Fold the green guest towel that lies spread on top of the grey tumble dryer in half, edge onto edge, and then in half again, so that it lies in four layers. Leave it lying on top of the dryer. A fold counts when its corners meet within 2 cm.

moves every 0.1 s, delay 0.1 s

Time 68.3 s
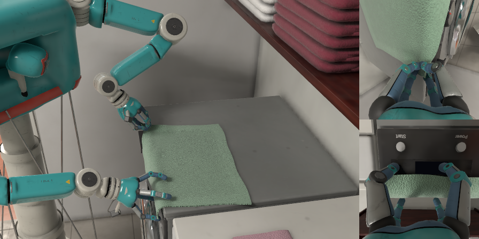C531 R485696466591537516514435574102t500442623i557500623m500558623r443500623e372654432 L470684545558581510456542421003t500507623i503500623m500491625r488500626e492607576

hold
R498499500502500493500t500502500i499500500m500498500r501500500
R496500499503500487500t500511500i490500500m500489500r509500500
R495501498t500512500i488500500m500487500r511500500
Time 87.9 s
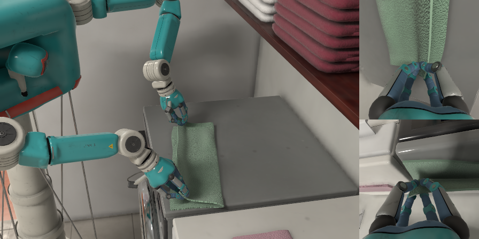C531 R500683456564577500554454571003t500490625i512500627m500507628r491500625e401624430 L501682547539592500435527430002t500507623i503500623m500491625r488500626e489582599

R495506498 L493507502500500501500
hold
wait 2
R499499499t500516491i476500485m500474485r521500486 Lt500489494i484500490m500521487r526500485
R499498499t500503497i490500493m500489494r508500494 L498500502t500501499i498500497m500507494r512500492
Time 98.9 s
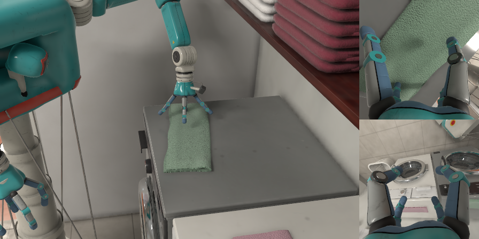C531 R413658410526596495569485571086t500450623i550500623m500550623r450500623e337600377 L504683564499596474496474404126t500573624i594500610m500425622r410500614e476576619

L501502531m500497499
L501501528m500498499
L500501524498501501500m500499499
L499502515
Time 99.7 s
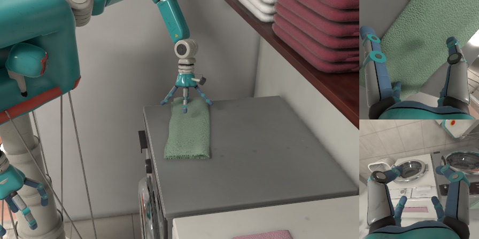C531 R413658410526596495569485571086t500450623i550500623m500550623r450500623e337600377 L505683579499596474494474404126t500573624i594500610m500427623r410500614e472575623

hold
hold
L499490503497500500500t500498500i502500498m500501500r494500495
L499480506494499501500t500495502i501500499m500508503r495500495
L500479512492499501500t500498499i502500498m500503500r494500495
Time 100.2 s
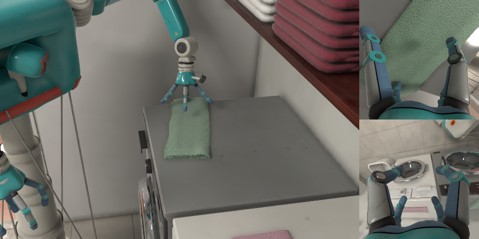C531 R413658410526596495569485571086t500450623i550500623m500550623r450500623e337600377 L505679580498595470495470405126t500571624i594500611m500429623r407500612e469572625

L499482519490499501500t500497501i502500498m500506502r497500497
L500487528488499500500t500493502i500500499m500512503r500500499
L500492535486500500500t500501499i503500497m500498499r498500498
L501497536485500501500m500496498
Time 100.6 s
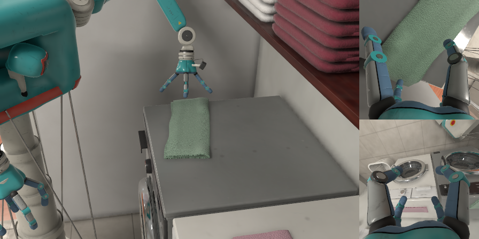C531 R413658410526596495569485571086t500450623i550500623m500550623r450500623e337600377 L505674589498590457497457410115t500566625i592500612m500437626r406500610e465569628

L502502532485500501500t500504498i506500495
L502509526485501500500i503500497
L502514522485501500500i503500497
L501519515484500500500i502500498e517537492
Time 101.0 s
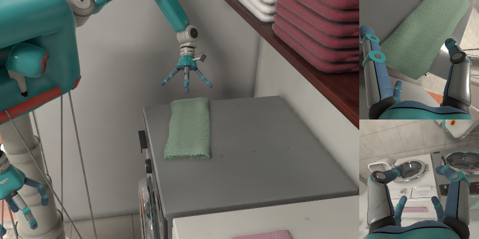C531 R413658410526596495569485571086t500450623i550500623m500550623r450500623e337600377 L507677602497576436497435424125t500570623i594500611m500431623r403500608e467577628

L500524507484500500500i502500498
L501527501485500499500i502500498
L500528501487500500500
L499520501491500500500i502500498
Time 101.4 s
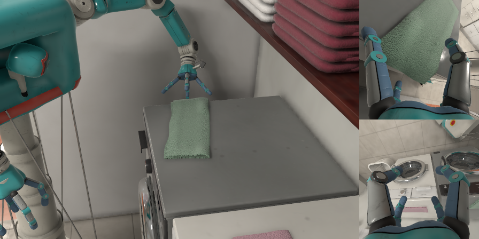C531 R413658410526596495569485571086t500450623i550500623m500550623r450500623e337600377 L507688604496560420498420440125t500570623i593500612m500431623r403500608e472598624

R499499500 L499508500i502500498
hold
hold
Li503500497
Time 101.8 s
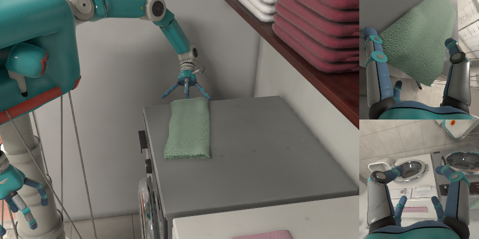C531 R413658410526596495569485571086t500450623i550500623m500550623r450500623e336600377 L507690604497557418497418443125t500570623i592500612m500431623r403500608e472602623

Li504500496
L500498498t500495500i505500495m500505500
L501497492i505500496
L503496486t500495500m500505500
L502497485t500497500i503500497m500505500
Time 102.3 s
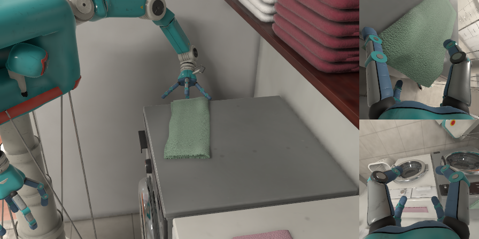C531 R413658410526596495569485571086t500450623i550500623m500550623r450500623e336600377 L507690603497558418497418443118t500566623i593500611m500434623r403500608e472601623

L500498487t500498500m500505500
L499499491t500498500m500505500
L500499495t500497500m500505500
L500499498t500497500m500505500
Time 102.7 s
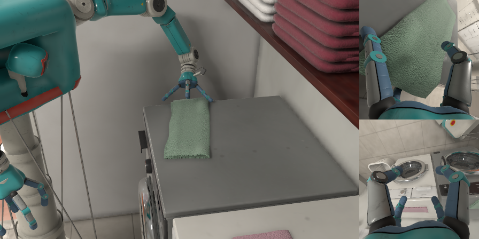C531 R413658410526596495569485571086t500450623i550500623m500550623r450500623e336600377 L508689597497558418498418443108t500562623i593500611m500441623r403500608e473599623

Lt500497500m500505500
L500499501t500497500m500505500
L500499502t500497500m500505500
L499499502t500497500m500505500
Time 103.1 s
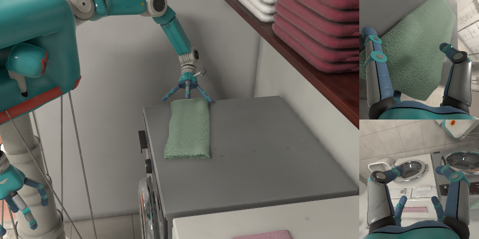C531 R413658410526596495569485571086t500450623i550500623m500550623r450500623e336600377 L508689597497558418498418443098t500558623i593500612m500446623r403500608e473599623

L499499502501500500500t500496500m500505500
L499498501502500500500t500496500m500505500
L500498501503500500500t500496500m500505500
L500499501503500500500t500496500m500505500
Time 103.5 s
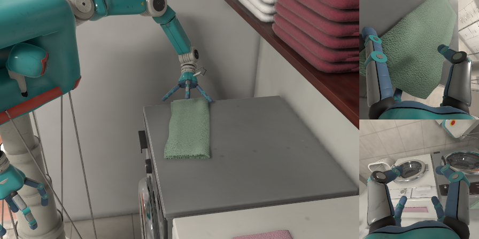C531 R413658410526596495569485571086t500450623i550500623m500550623r450500623e336600377 L508689597497559419498419441089t500554623i593500612m500451623r403500608e473598623

L500499501503500500500t500496500m500505500
L500499501502500500500t500496500m500505500
L499499501502500500500t500497500m500505500
L499499502503500500500t500497500m500505500
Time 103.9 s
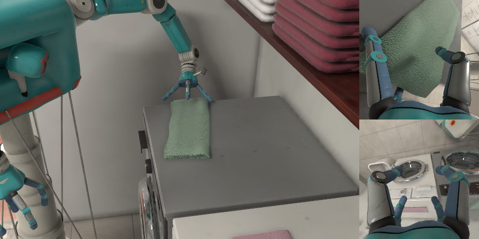C531 R413658410526596495569485571086t500450623i550500623m500550623r450500623e336600377 L508690597497562422498422438078t500549623i593500612m500457623r403500608e473596623

L500498502503500500500t500496500m500505500
L500497502502500500500t500496500m500505500
L499496501502500500500t500496500m500505500
L499496501503500499500t500495500m500505500
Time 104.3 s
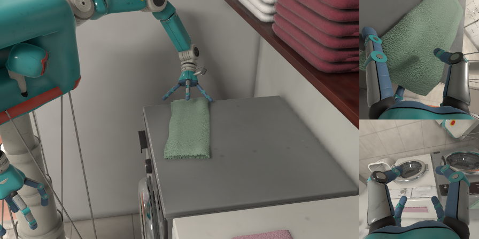C531 R413658410526596495569485571086t500450623i550500623m500550623r450500623e336600377 L508689598497565424498424435068t500545623i593500612m500463623r403500608e473593624

L500496501503500499500t500495500m500505500
L500496501502500500500t500495500m500505500
L500496502502500500500t500495500m500505500
L500495502503500500500t500495500m500505500
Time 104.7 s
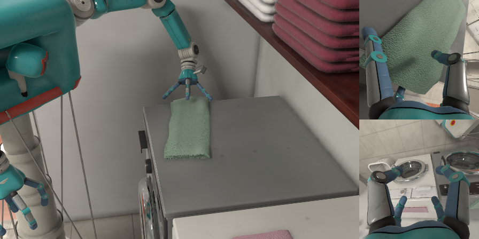C531 R413658410526596495569485571086t500450623i550500623m500550623r450500623e336600377 L508688599497568427497427432057t500539623i593500612m500468623r403500608e472590624

L500495501503500500500t500494500m500505500
L500496501502500500500t500494500m500505500
L499496502502500500500t500494500m500505500
L500496502503500500500t500494500m500505500
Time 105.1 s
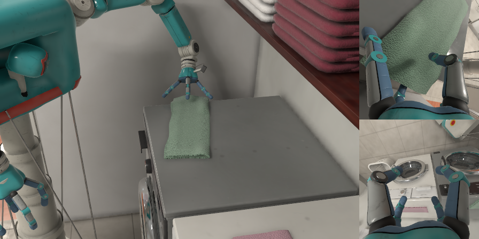C531 R413658410526596495569485571086t500450623i550500623m500550623r450500623e336600377 L508687599497571430497429429045t500532623i593500612m500473623r403500608e472588625

L500496502503500500500t500494500m500505500
L499496501502500500500t500494500m500505500
L500496502502500500500t500494500m500505500
L500496502503500500500t500494500m500505500
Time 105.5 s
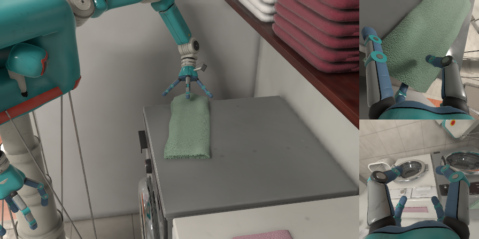C531 R413658410526596495569485571086t500450623i550500623m500550623r450500623e336600377 L508686600497574432497432426032t500525623i593500612m500479623r403500608e471585625

L500496502503500500500t500494500m500506500
L499496502502500500500t500494500m500506500
L499496502502500500500t500494500m500506500
L500496502503500500500t500494500m500506500
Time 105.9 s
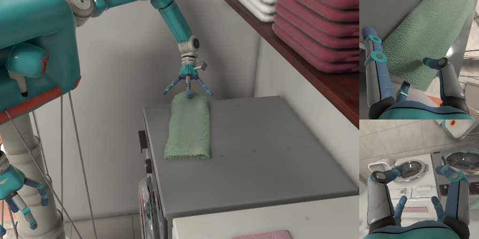C531 R413658410526596495569485571086t500450623i550500623m500550623r450500623e336600377 L508685601497576435497435424021t500518624i593500612m500484624r403500608e471583626

L500496502503500499500t500494500m500506500
L500497502t500494499m500506499
L499497502501500500500t500494499m500507499
L500498501t500494499m500507499
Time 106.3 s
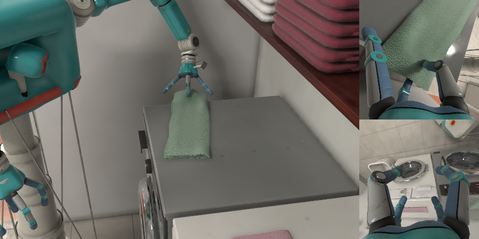C531 R413658410526596495569485571086t500450623i550500623m500550623r450500623e336600377 L508684602498578438497438422007t500511623i593500612m500490624r403500608e470581626

Lm500507500
Lt500493499m500508501
Lt500494497m500510497r501500501
Lt500487494i501500499m500518489r504500504
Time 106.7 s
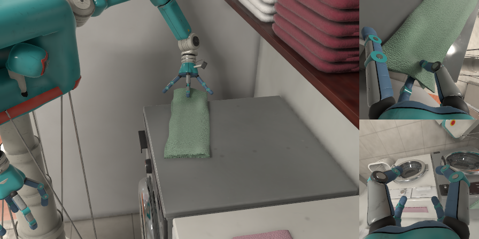C531 R413658410526596495569485571086t500450623i550500623m500550623r450500623e336600377 L508683602498579438497438421004t500510625i593500611m500492627r403500608e470581626

Lt500482489i498500501m500526482r505500504
Lt500481489i496500503m500527482r505500504
Li496500503r505500504
Li497500502r505500504
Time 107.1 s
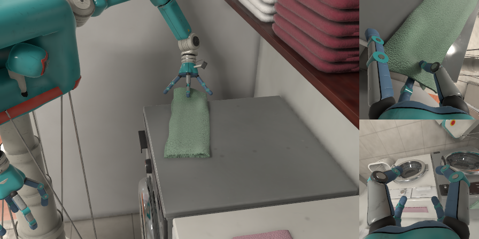C531 R413658410526596495569485571086t500450623i550500623m500550623r450500623e336600377 L508683602498579438497438421002t500508624i589500615m500492626r408500612e470581626

Lr505500504
Lr506500504
Li501500499r505500503
hold
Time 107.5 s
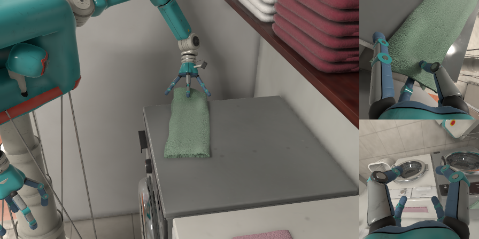C531 R413658410526596495569485571086t500450623i550500623m500550623r450500623e336600377 L508683602498579438497438421002t500508624i583500619m500492626r414500617e470581626

Lr504500502
Li503500498r505500503
hold
Lr504500502
Lr502500501
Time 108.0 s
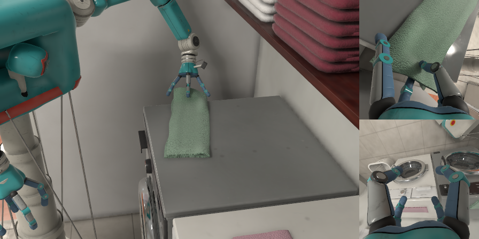C531 R413658410526596495569485571086t500450623i550500623m500550623r450500623e336600377 L508683602498579438497438421002t500508624i581500620m500492626r420500620e470581626

L499492495504500500500
L499483488510500500500r501500500
L499474483514500500500
L499471481515500500500
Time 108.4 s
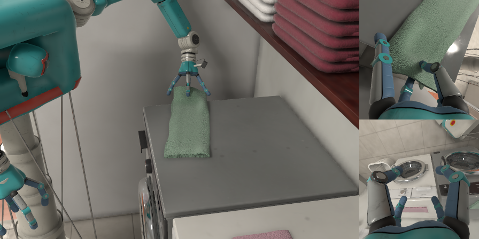C531 R413658410526596495569485571086t500450623i550500623m500550623r450500623e336600377 L508679598497584446497446416002t500508624i582500620m500492627r423500621e467573627

L500468483515500499500r502500501
L501466487516500499500
L500463491517499500500
L500459493517499500500
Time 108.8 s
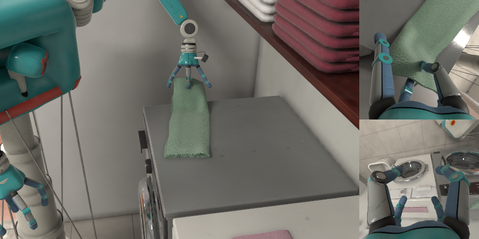C531 R413658410526596495569485571086t500450623i550500623m500550623r450500623e336600377 L507666592498595467496467406002t500508624i582500619m500492627r424500622e459564630

L500458494517499499500
L501460493515499499500
L500464488511499500500
L500469482507500500500
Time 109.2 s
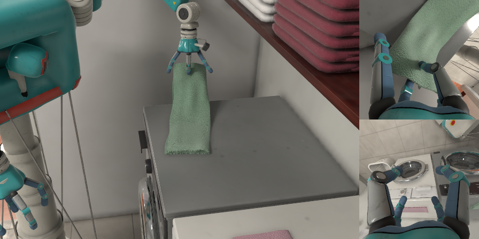C531 R413658410526596495569485571086t500450623i550500623m500550623r450500623e336600377 L507649589500600490496490401002t500507624i582500619m500491627r425500622e456561631

L499477475504500500500
L499486468503500500500
L499494465503500501500
L499499465503500501500
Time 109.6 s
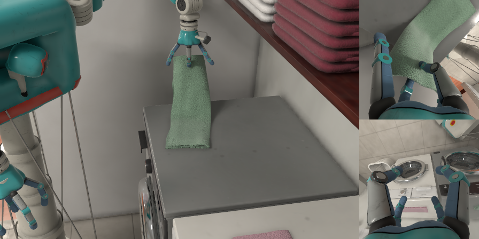C531 R413658410526596495569485571086t500450623i550500623m500550623r450500623e336600377 L507641580500600497496497400002t500507624i582500619m500491627r425500622e459562630

L499500474502500500500
hold
L499499499
L499499501
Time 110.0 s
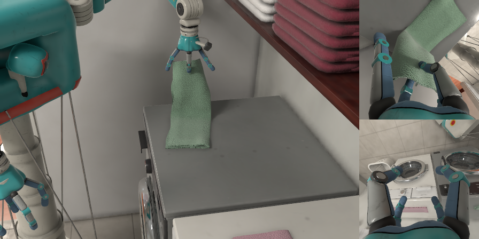C531 R413658409526596495569485571086t500450623i550500623m500550623r450500623e336600377 L507641569500600500496500400002t500507624i582500619m500491627r425500622e466564625

hold
hold
hold
hold
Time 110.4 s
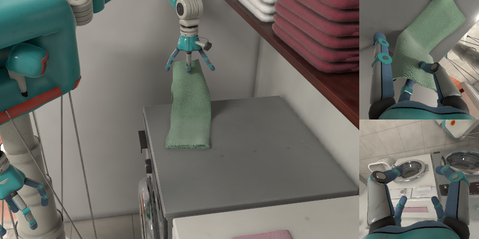C531 R413658409526596495569485571086t500450623i550500623m500550623r450500623e336600377 L507641569500600500496500400002t500507624i583500619m500491627r425500622e466564625

hold
hold
hold
hold
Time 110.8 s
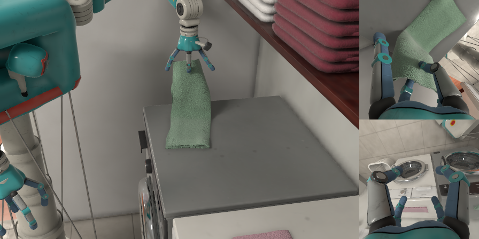C531 R413658410526596495569485571086t500450623i550500623m500550623r450500623e336600377 L507641569500600500496500400002t500507624i583500619m500491627r425500622e466564625

hold
hold
hold
hold
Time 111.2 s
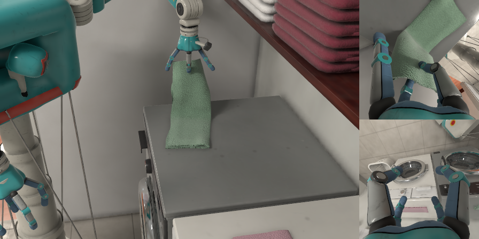C531 R413658410526596495569485571086t500450623i550500623m500550623r450500623e336600377 L507641569500600500496500400002t500507624i583500619m500491627r425500622e466564625

hold
hold
hold
hold
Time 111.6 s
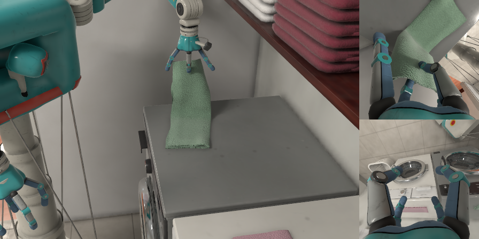C531 R413658410526596495569485571086t500450623i550500623m500550623r450500623e336600377 L507641569500600500496500400002t500507624i583500619m500491627r425500622e466564625

hold
hold
L501509489503498500500
L502520477507496500500
L504526469510496500500
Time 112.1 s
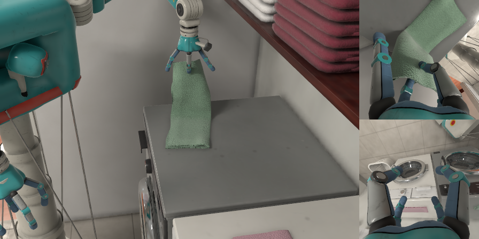C531 R413658410526596495569485571086t500450623i550500623m500550623r450500623e336600377 L507644566500600503498503400002t500507624i583500619m500491627r425500622e472568621

L503528467511495500500
L501528469510496500500
L500527472510497500500
L499525474511498500500
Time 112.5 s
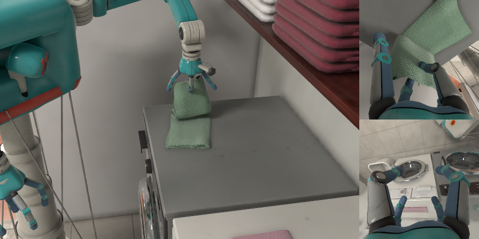C531 R413658409526596495569485571086t500450623i550500623m500550623r450500623e336600377 L508654555499599517504517402002t500506624i583500619m500491627r425500622e484576609

L498524475511499500500
L496524477511499501500
L496523479511499501500t500485491
L496521480510500501500e510517459
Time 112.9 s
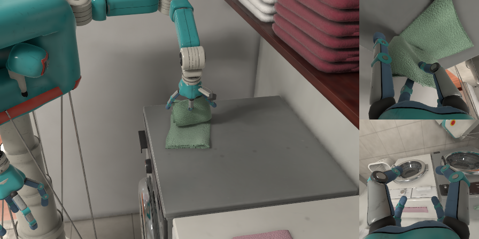C531 R413658409526596495569485571086t500450623i550500623m500550623r450500623e336600377 L507667543498593535506536407001t500506623i583500619m500491627r425500622e494589586

L495520482508500500500e506516465
L495517484506500500500
L495516486504500500500
L495514487503500500500
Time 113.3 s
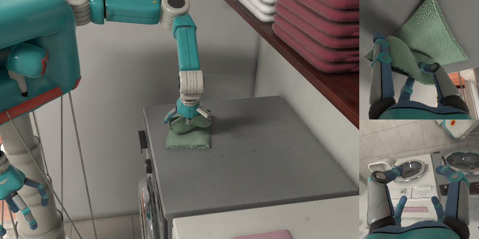C531 R413658409526596495569485571086t500450623i550500623m500550623r450500623e336600377 L506675536497589545506545411001t500506623i583500619m500491627r425500622e495594576

L495512488503500500500
L496511490
L496509492501500500500
L497505495
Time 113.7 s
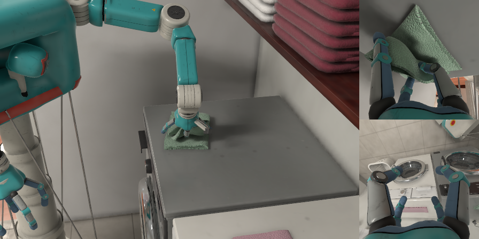C531 R413658409526596495569485571086t500450623i550500623m500550623r450500623e336600377 L504681531497587549506550413002t500506623i583500619m500491627r425500622e495600566

hold
hold
hold
L501489507498500500500
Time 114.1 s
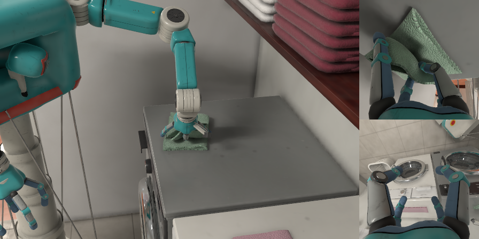C531 R413658410526596495569485571086t500450623i550500623m500550623r450500623e336600377 L503682530497587550506550414002t500506624i583500619m500491627r425500622e495600566

L502479514496500500500
L502473520494500499500
L502470522492500499500
L502466525489501499500
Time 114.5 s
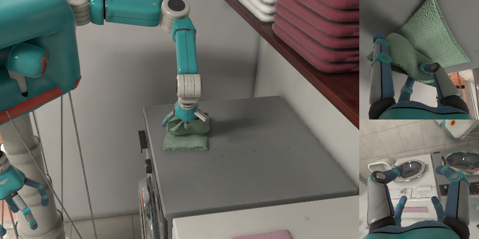C531 R413658410526596495569485571086t500450623i550500623m500550623r450500623e336600377 L505672537498591542506542410002t500506624i583500619m500491627r425500622e495592579

L501463528486502499500
L501463530485502499500
L500464530486502500500
L500466529488502500500
